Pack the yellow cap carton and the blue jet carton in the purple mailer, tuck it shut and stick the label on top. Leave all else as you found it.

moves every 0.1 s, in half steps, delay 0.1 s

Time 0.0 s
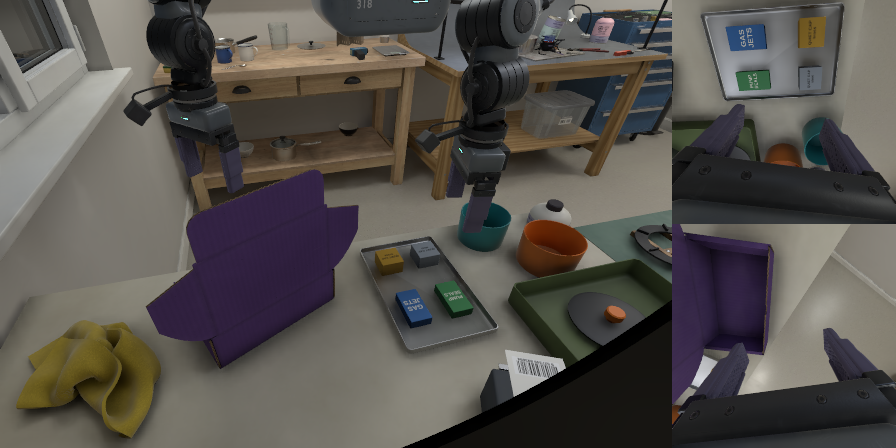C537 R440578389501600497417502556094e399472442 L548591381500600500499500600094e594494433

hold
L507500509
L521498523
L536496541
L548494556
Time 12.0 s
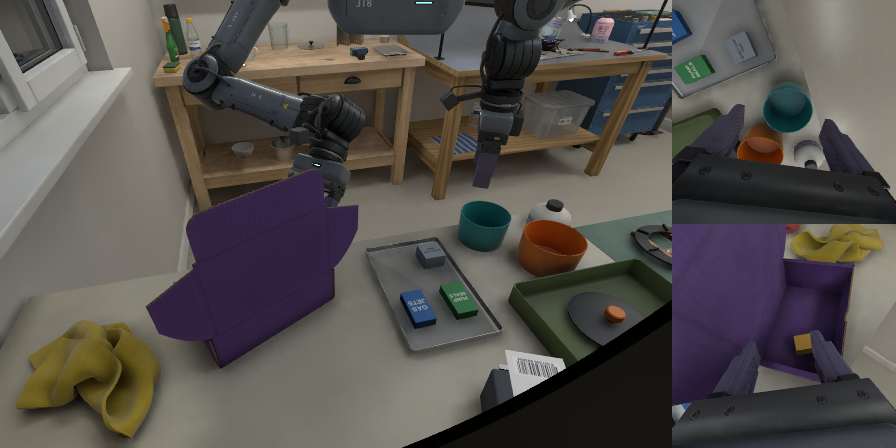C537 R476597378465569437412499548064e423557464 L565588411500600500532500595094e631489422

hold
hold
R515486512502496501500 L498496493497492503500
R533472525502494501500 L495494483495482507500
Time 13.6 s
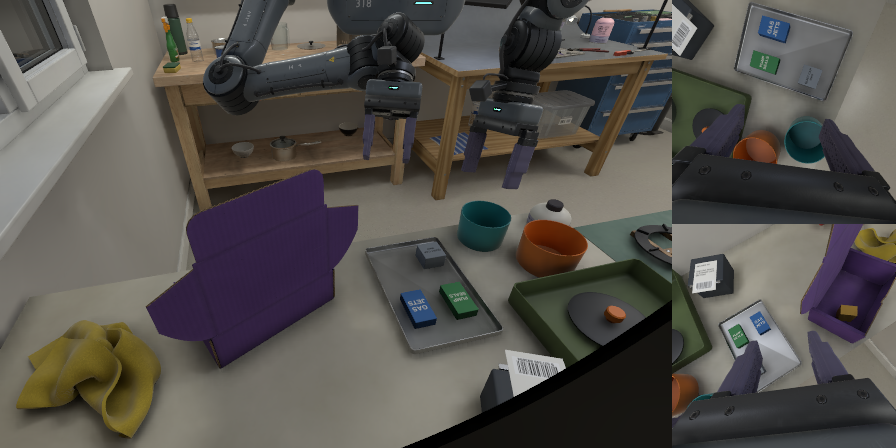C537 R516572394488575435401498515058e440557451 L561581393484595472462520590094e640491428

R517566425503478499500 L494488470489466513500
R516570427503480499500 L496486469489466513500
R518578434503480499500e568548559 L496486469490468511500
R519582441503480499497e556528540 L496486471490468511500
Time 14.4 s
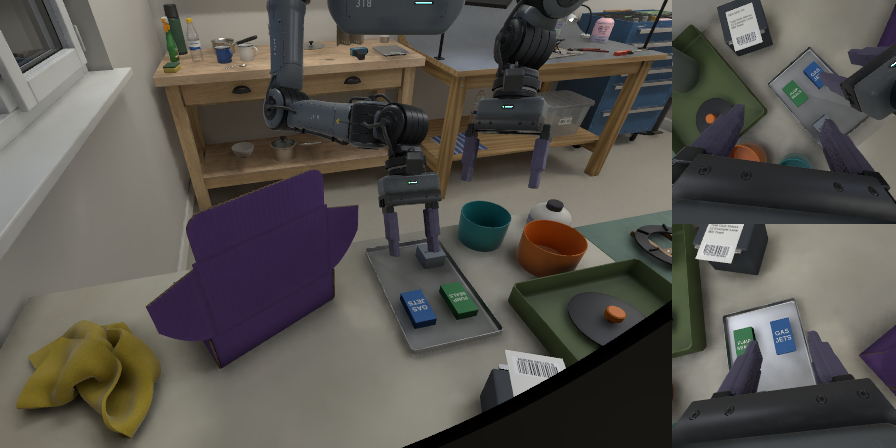C537 R526602367508579440401499484058e465575468 L559576380486586451422521559094e638492426

R510564472 L498488470489468513500
R507546481 L500488470489468513500
R502524488 L498486471489466513500
L496486471490466511500
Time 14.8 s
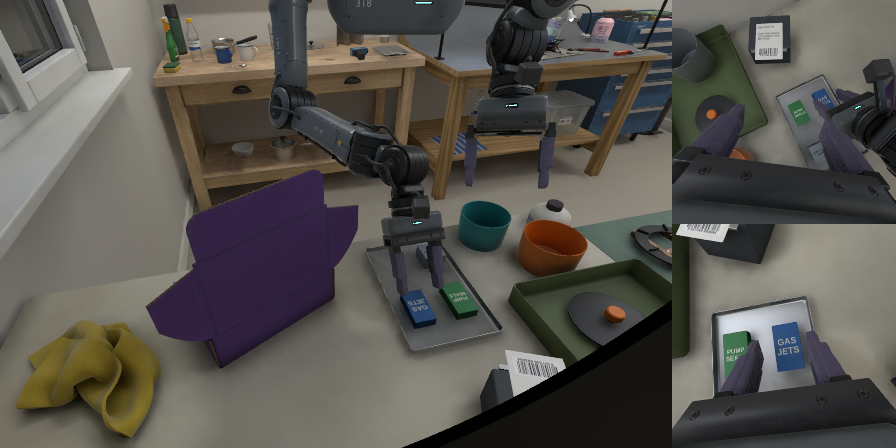C537 R529618360513580441403500477055e468573465 L559572373492580440407515533094e634492423

L496486471490468511500
L500486472490468511500e462492482
L500486472489466513500e456482482
L497486473489468513500e453476483
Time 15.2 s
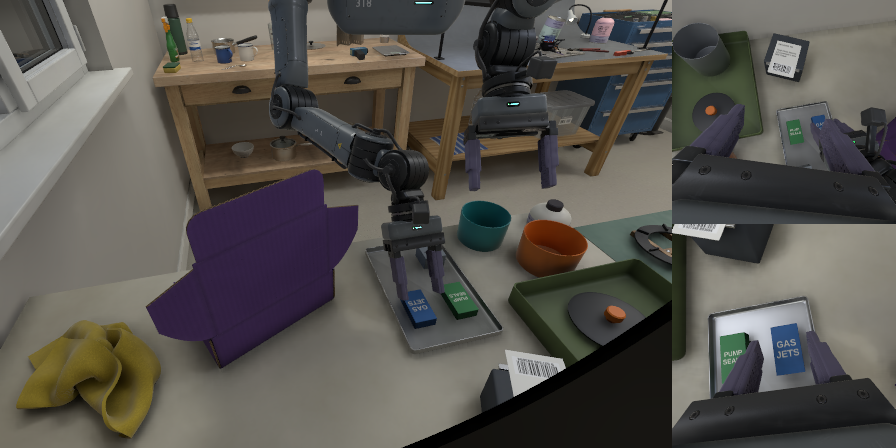C537 R529619359513580441403500477055e468573464 L558570367500575434401509510094e626492419

L499490478492474510500e458478487
L499494485495482507500e469478493
L501496492497490503500e482490496
hold
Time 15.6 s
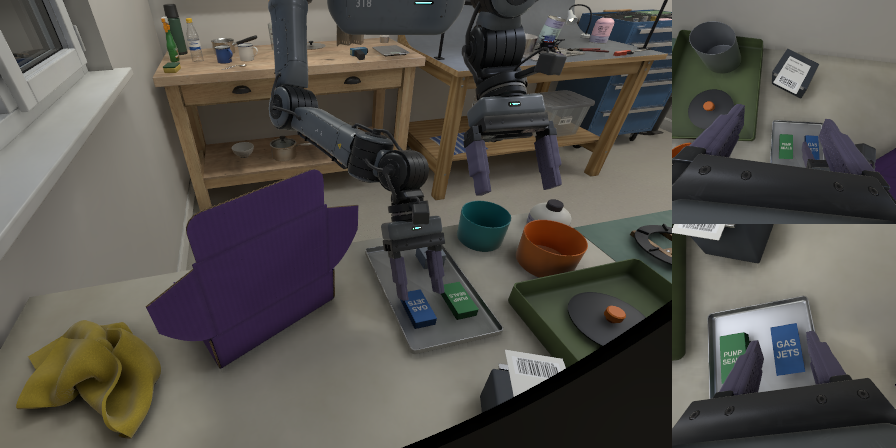C537 R529619359513580441403500477055e468573464 L558567362509571430401500487094e618487417

hold
hold
R500518494
R501536485
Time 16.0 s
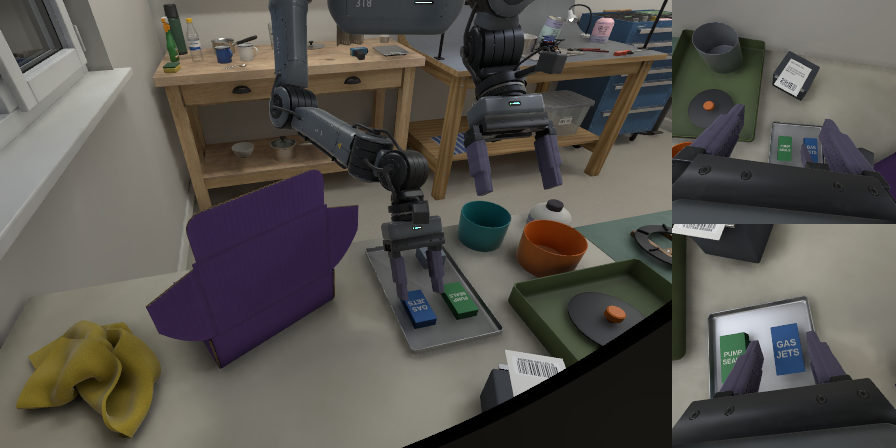C537 R529619359513580441403500477055e468573464 L558567361510571430401500485094e617487416

R502538484
R503530486
R501518492
hold
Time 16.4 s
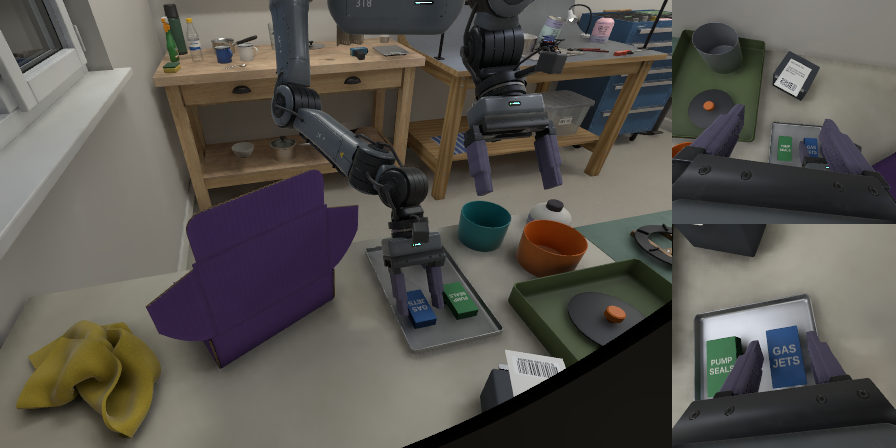C537 R530625356513580441403500477055e471571462 L558567361510570430401500485094e617487416

hold
R499500502502500501460
R500500500502500501460
R500500500500500500460
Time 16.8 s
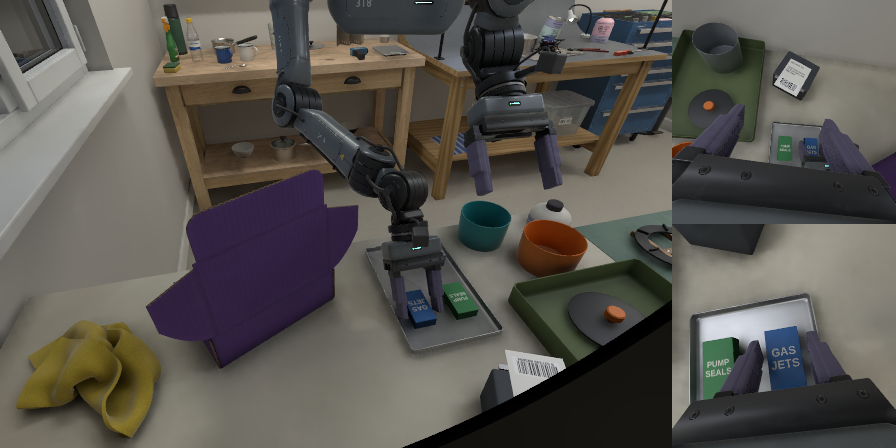C537 R529627356513580441403500477055e471571462 L558567361510571430401500485094e617487416

hold
hold
R500500500500500500460
R500500500500500500490
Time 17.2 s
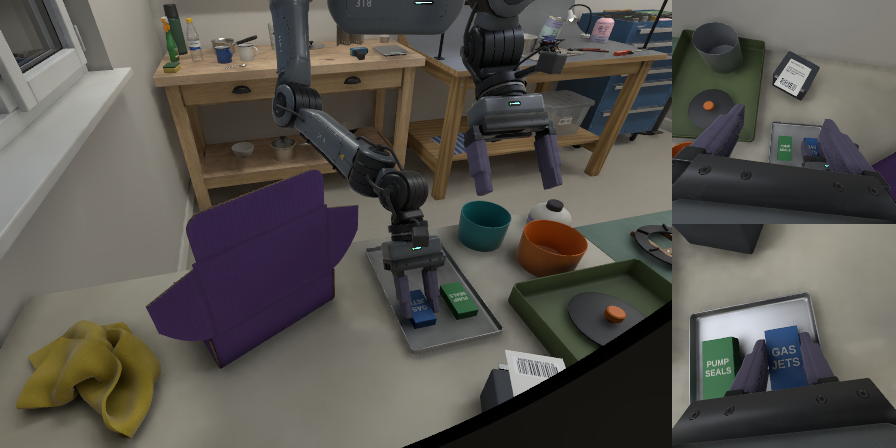C537 R529627356513580441403500477039e471571462 L558567361510571430401500485094e617487417

R500500500500500500490
R500500500500500500490
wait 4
R500472500
R501444504500502500500e495506507
R502426524500506500500e491512520
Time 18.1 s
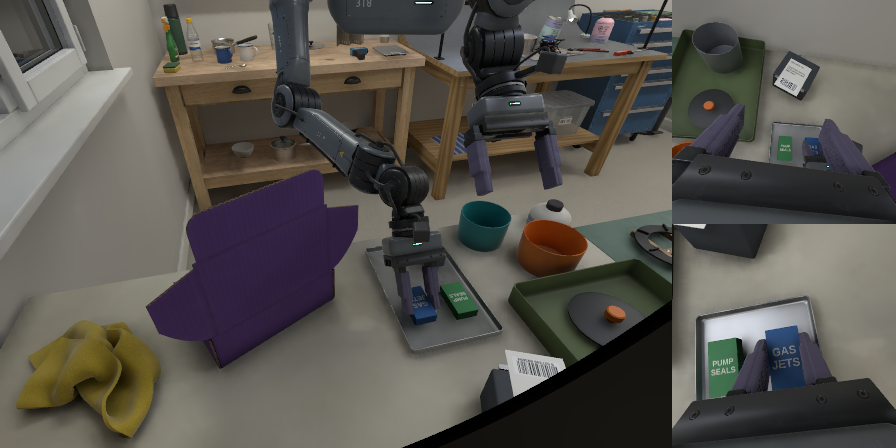C537 R530625356513580441403500477038e470571462 L558567361510571430401500485094e617487417

R505422551500510500500
R504434576500514500500
R506456594500518500500
R509466603500520500500
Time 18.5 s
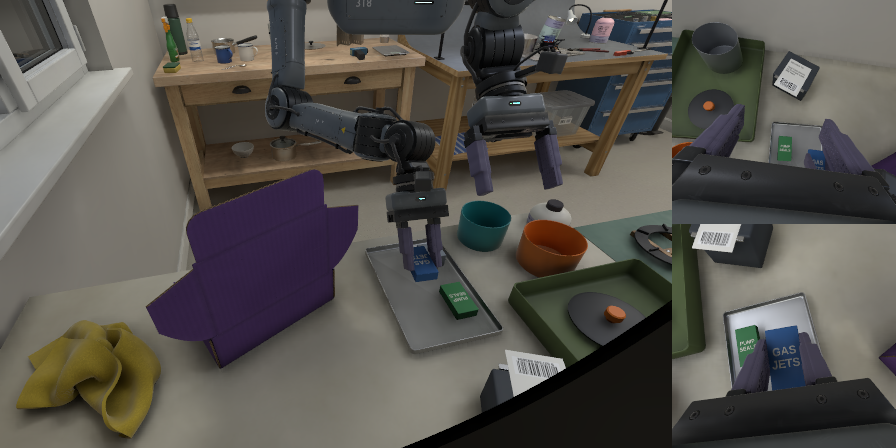C537 R530608368509580440401500486038e466574467 L558567361510571430401500485094e617487417

R505468602502520501500
R493468602502524501500
R475468597502530501500
R451470582502536501500
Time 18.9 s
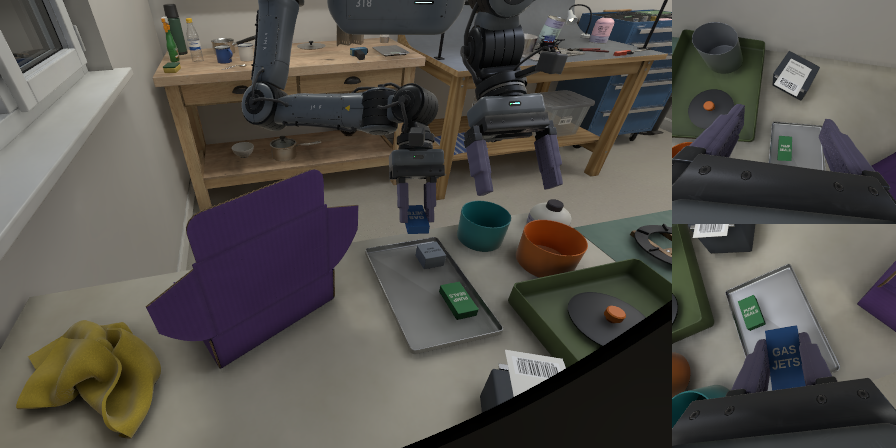C537 R530600391499580439400500503038e453572465 L558567361510571430401500485094e617487417

R431472562502538501500e444454460
R411480529502536501500
R397488496501534503500
R395496472499532502500
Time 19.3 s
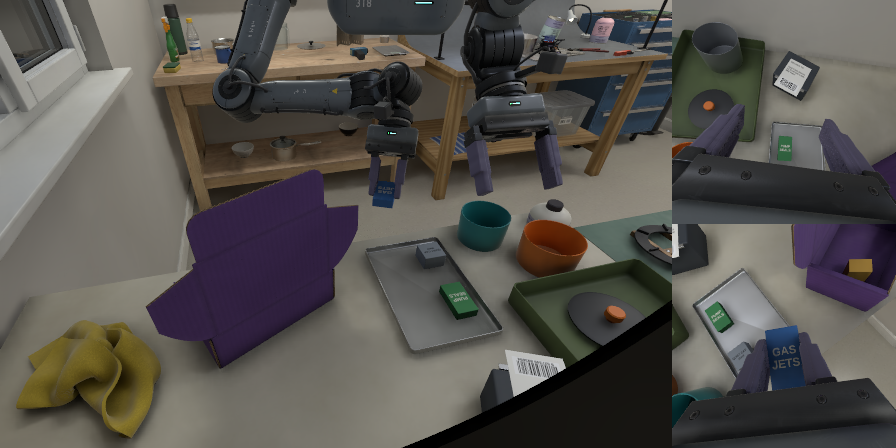C537 R516595402485580442403501526038e440563458 L558567361510571430401500485094e617487417

R397500456500528500500
R400504448500524500500
R405506444499520502500
R408506438499518502500
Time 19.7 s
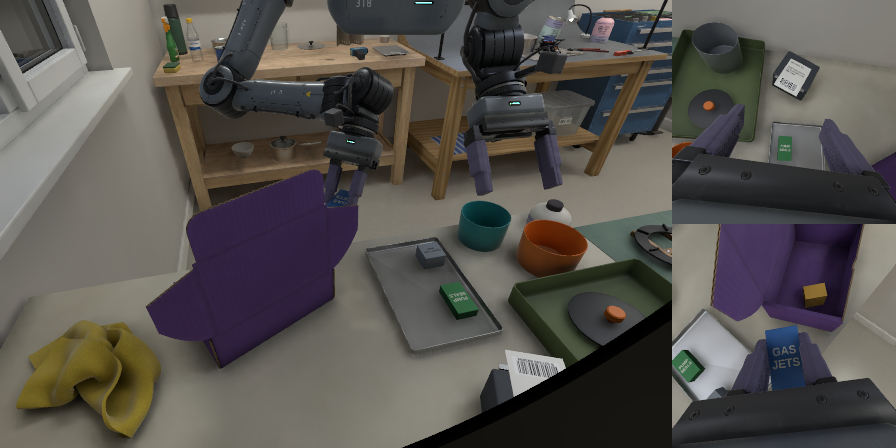C537 R494595393473580447411500546038e431563464 L558567361510571430401500485094e617487417

R411508434500516500500
R415510430498514499500
R417512429497514501500
R417510429499514502500
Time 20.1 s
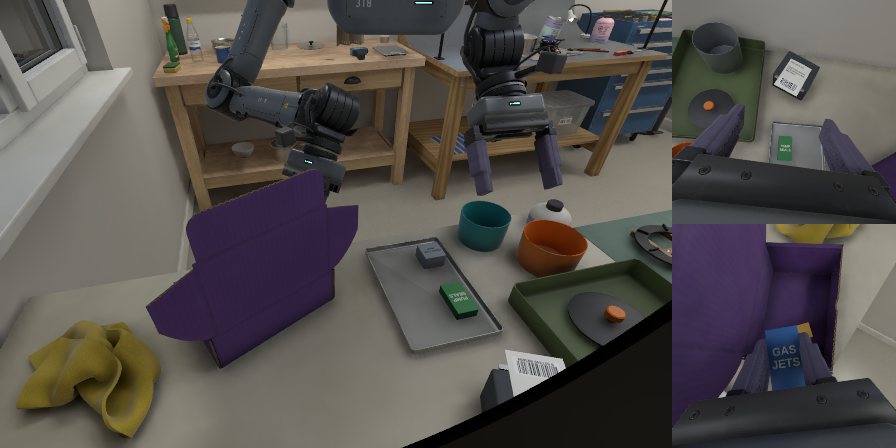C537 R472597377466580451418500558038e432567469 L558567361510571430401500485094e617487417

R417510429499512502500
R420510428498512499500
R423510431498512499500
R438506443499510502500e527494472
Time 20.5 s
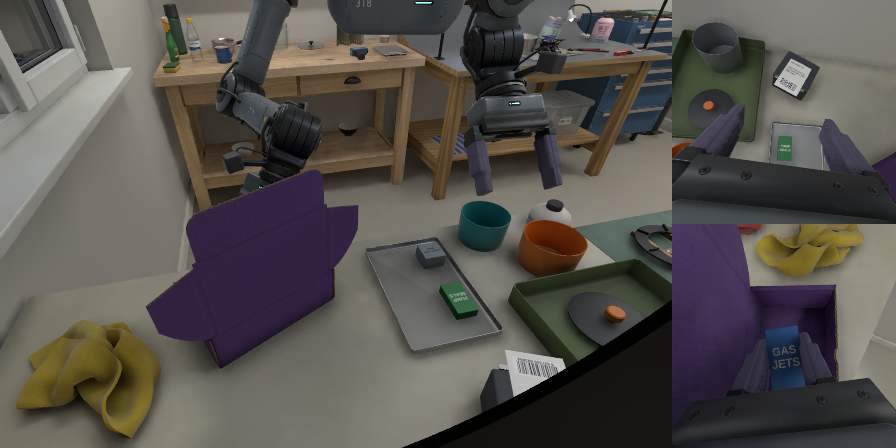C537 R456599364461580455424500565038e437568467 L558567361510570430401500485094e617487416

R455504460499508502500
R480502480
R495500492
hold
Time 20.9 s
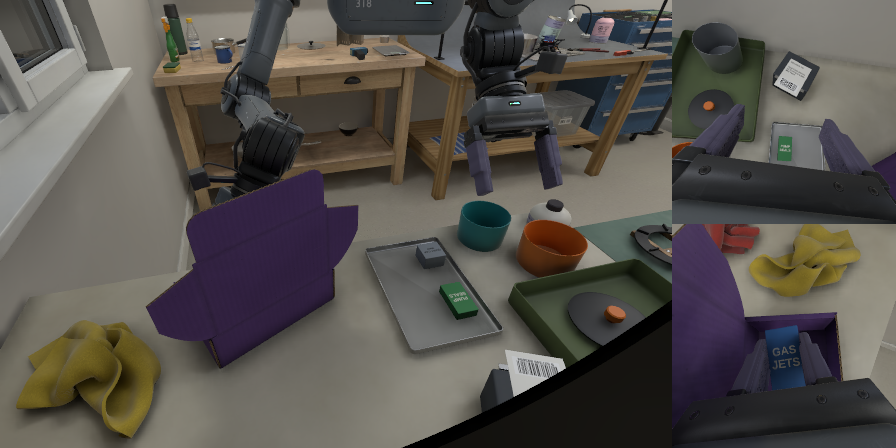C537 R445601355458580457428500569038e442567463 L558567361510570430401500485094e617487417

hold
hold
hold
R500520500
R498546499
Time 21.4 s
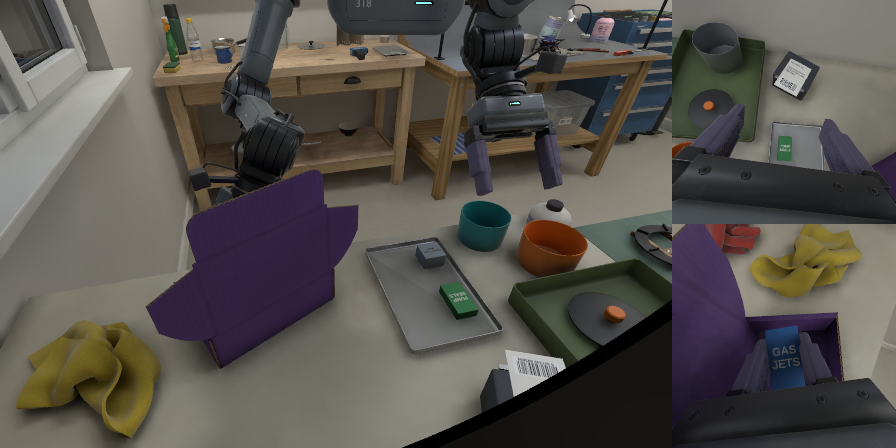C537 R446601354458580457428500569038e442567462 L558567361510571430401500485094e617487417

R500568500
R500578500
R500578500
R499572502
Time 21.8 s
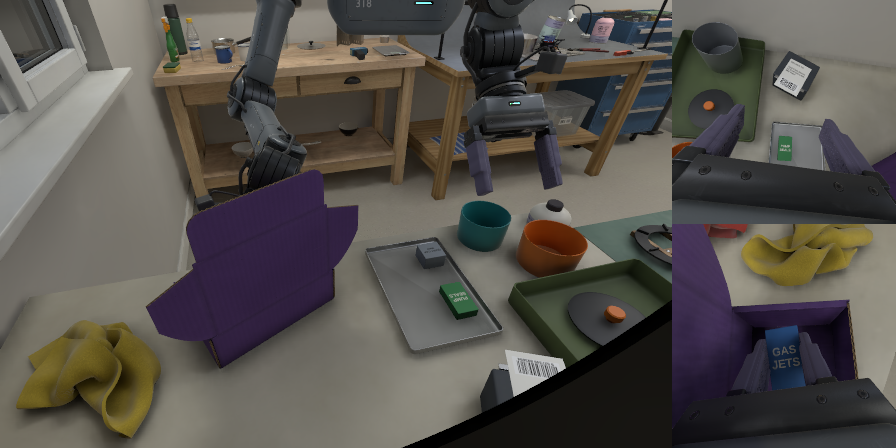C537 R445614354458580457428499569038e445569464 L558567361510571430401500485094e617487417

R499554502
R500536500500500500518
R500518500
hold
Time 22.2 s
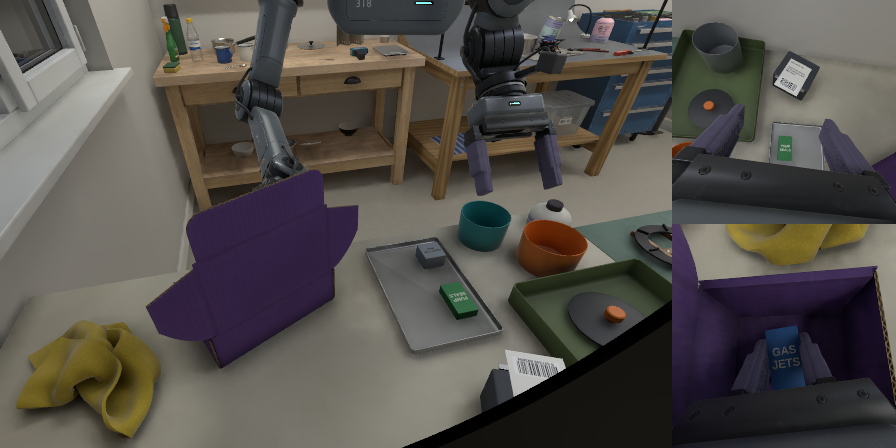C537 R445627354458580457428499569038e449571464 L558567361510571430401500485094e617487417

hold
hold
hold
hold
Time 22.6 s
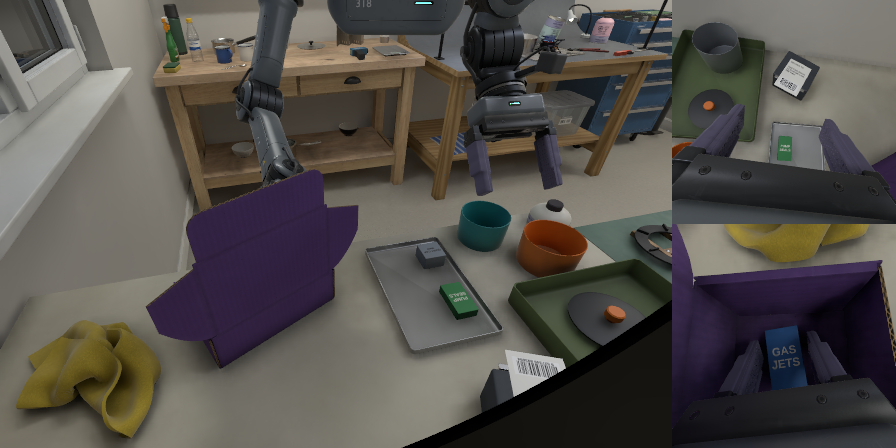C537 R445627354458580457428500569056e449571464 L558567361510571430401500485094e617487417

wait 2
R501500498e479492499
Re462484494
Re458478493
Re463478491
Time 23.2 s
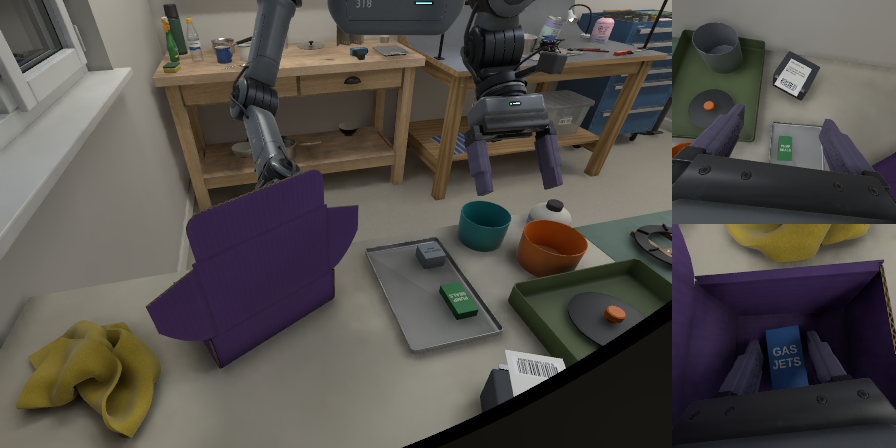C537 R446627354458580457428499569056e445569464 L558567361510571430401500485094e617487417

Re468478488
Re471476485
Re473472481
Re478470479
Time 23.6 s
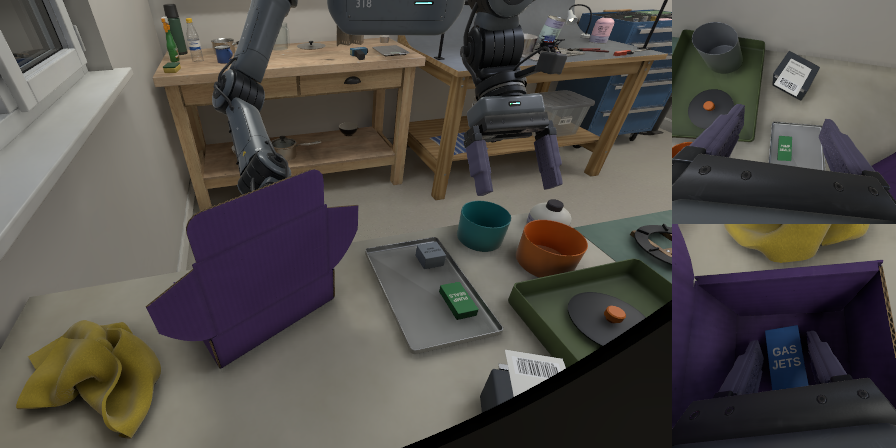C537 R445627354458580457428499569056e437564461 L558567361510571430401500485094e617487417

Re480468478
Re484466475
Re485462471
R500498500501500498500e488460468
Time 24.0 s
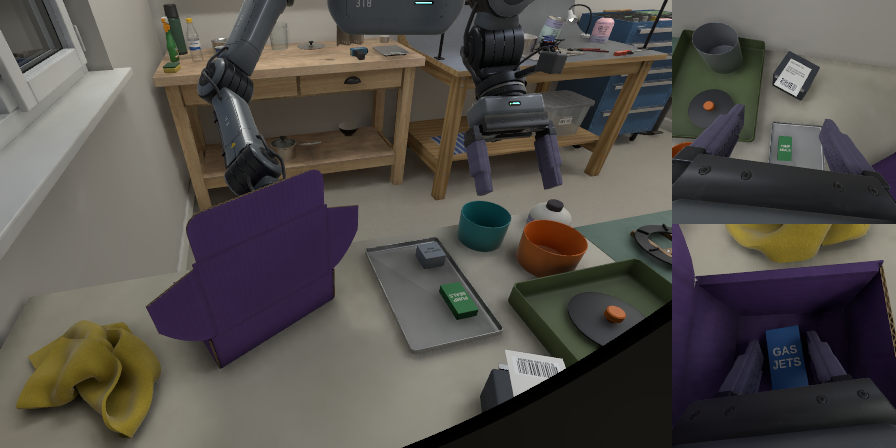C537 R446627354458580457428500569056e433557455 L558567361510571430401500485094e617487417

Re488446457
Re494448459
Re500454464
Re505454463
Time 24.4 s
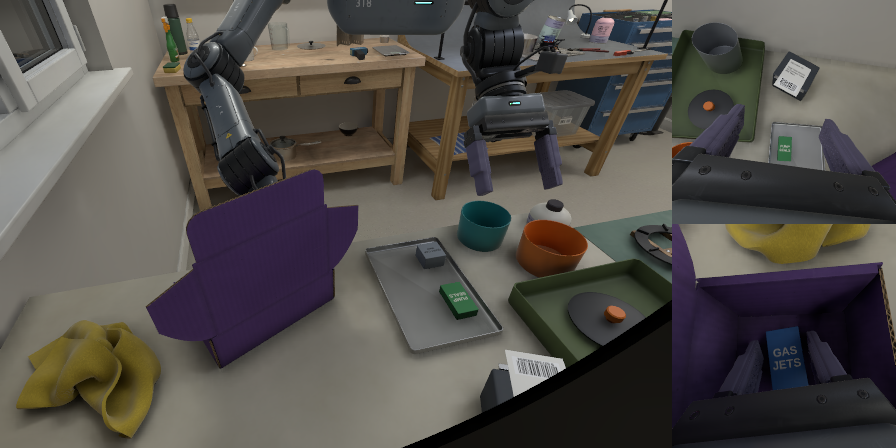C537 R445627354458580456428500569056e431548448 L558567361510570430401500485094e617487416

R501500498e509452465
Re512452466
Re514452467
Re518456468
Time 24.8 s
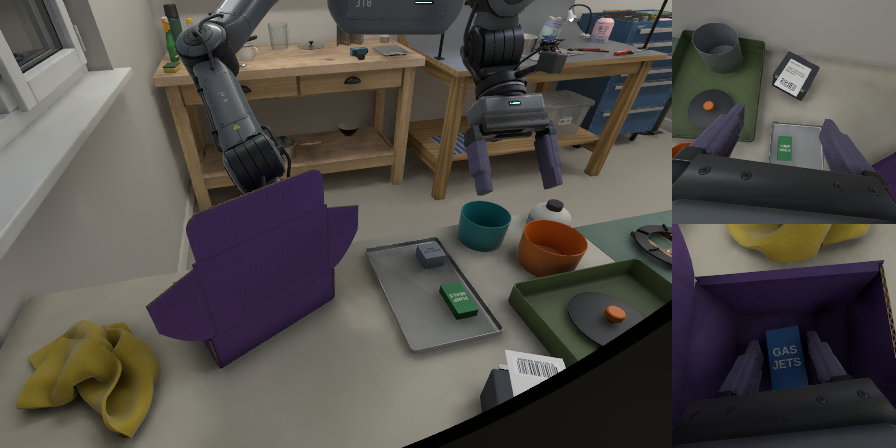C537 R445627354458580456428500569056e432537441 L558567361510570430401500485094e617487416

R500498500
hold
hold
hold
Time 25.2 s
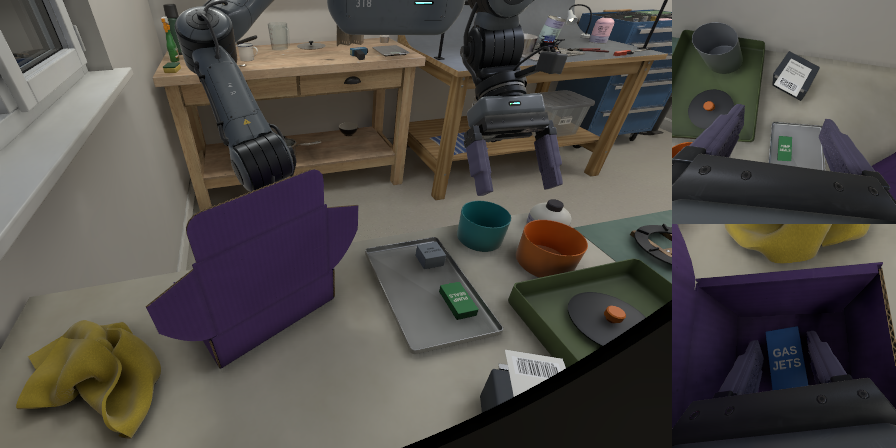C537 R445627354458580457428500569056e434532437 L558567361510571430401500485094e617487417

R500500500
R500490500 L495502502501500503500
R503466503 L487508506504498512500
R505438504e480468497 L478514509505496521495
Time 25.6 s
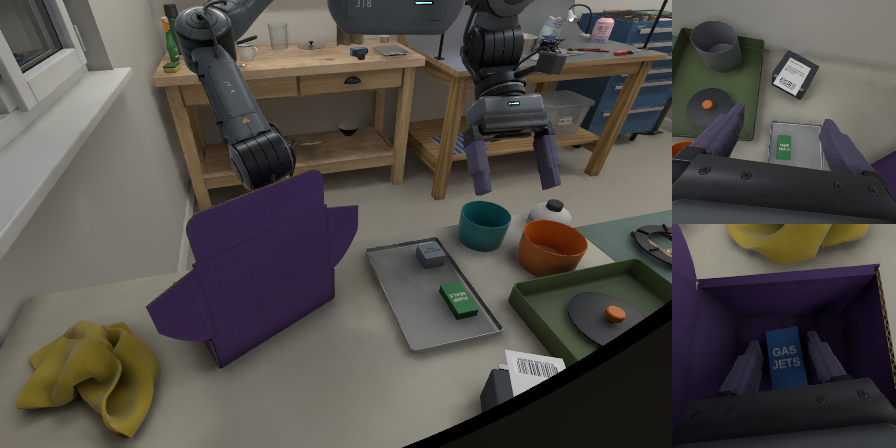C537 R446625355458580457428500569056e434532437 L557567362509571430401498485094e617487417

R504416506e475460497 L468520512507496528500
R505404510499502497497e467456503 L462522516509494533491
R499402521499502491500 L460522515510494536500
R490416534499504485500 L460522515510494536488
